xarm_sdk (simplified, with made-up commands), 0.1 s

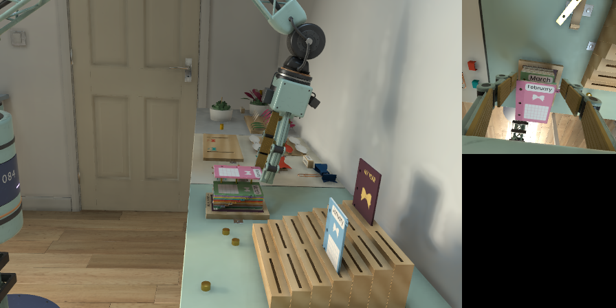R 846 -70 118, -22 -1 -98, 3 -100 1, 100. Base. Camera 701 -1068 466, 5 95 -30, 100 -3 6
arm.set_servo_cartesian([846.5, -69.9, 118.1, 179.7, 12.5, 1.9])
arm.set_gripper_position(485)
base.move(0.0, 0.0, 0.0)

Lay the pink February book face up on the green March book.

arm.set_servo_cartesian([846.2, -71.3, 107.5, 179.9, 12.0, 1.6])
arm.set_gripper_position(433)
base.move(0.0, 0.1, 0.0)
